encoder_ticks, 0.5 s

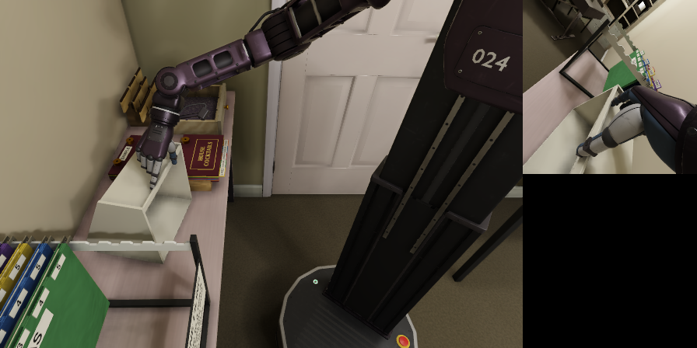R joints -27 45 29 71 95 -52 -87, 285 -517 963, 15 -13 -98, 88 47 7, 57, tips 28 -9 103, 15 84 106, 5 37 62, -8 34 55, -18 32 50. Torso joints 912. Base. Camera 551 -32 1466, -57 -42 -70, -61 79 3
1737,2556,2382,2858,3129,1462,1055,57,28,-9,103,15,84,106,5,37,62,-8,34,55,-18,32,50,912,0,0,2048

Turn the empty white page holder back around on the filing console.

1758,2568,2384,2807,3155,1418,966,42,8,-6,103,18,78,107,5,37,62,-8,34,55,-18,32,50,912,0,0,2048
